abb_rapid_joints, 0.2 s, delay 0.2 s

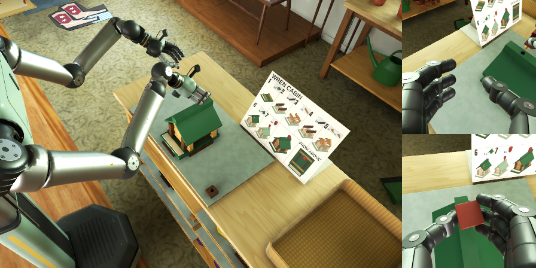R joints 46 -1 -50 73 4 -79 130, 729 29 262, 68 -5 -73, 4 -99 11, 21, tips 0 -20 144, 23 19 147, 0 18 147, -23 15 145. L joints 34 10 22 80 -81 -49 121, 712 238 289, 66 -47 -59, -58 -82 1, 36, tips 0 28 145, 23 -26 147, 0 -26 146, -23 -26 146. Torso joints 892. Base. Camera 290 -772 1181, 29 53 -79, 89 -46 2
T_ROB_R: MoveAbsJ [45.9,-1.1,-50.4,73.4,3.6,-78.7,130.4], vmax, fine, tool0;
T_ROB_R: g_MoveTo 20.7;
T_ROB_R: Set_thumb [0.0,-19.9,144.1];
T_ROB_R: Set_index [23.0,18.8,146.5];
T_ROB_R: Set_middle [0.0,18.5,146.8];
T_ROB_R: Set_ring [-23.0,15.2,145.4];
T_ROB_L: MoveAbsJ [33.7,10.1,22.4,79.8,-81.2,-48.6,120.5], vmax, fine, tool0;
T_ROB_L: g_MoveTo 36.0;
T_ROB_L: Set_thumb [0.0,27.8,144.6];
T_ROB_L: Set_index [23.0,-26.2,146.5];
T_ROB_L: Set_middle [0.0,-25.9,146.3];
T_ROB_L: Set_ring [-23.0,-26.2,146.1];
Set_torso [891.7];
Set_base [0.0,0.0,0.0];

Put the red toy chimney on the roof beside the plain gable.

T_ROB_R: MoveAbsJ [45.9,-1.2,-50.4,73.1,3.7,-78.5,130.4], vmax, fine, tool0;
T_ROB_R: g_MoveTo 5.7;
T_ROB_R: Set_thumb [0.0,1.4,135.4];
T_ROB_R: Set_index [23.0,6.0,142.4];
T_ROB_R: Set_middle [0.0,3.6,141.7];
T_ROB_R: Set_ring [-23.0,7.5,142.7];
T_ROB_L: MoveAbsJ [33.7,10.1,22.4,79.7,-81.2,-48.6,120.5], vmax, fine, tool0;
T_ROB_L: g_MoveTo 35.7;
T_ROB_L: Set_thumb [0.0,27.6,144.6];
T_ROB_L: Set_index [23.0,-25.7,146.4];
T_ROB_L: Set_middle [0.0,-25.6,146.2];
T_ROB_L: Set_ring [-23.0,-25.8,146.0];
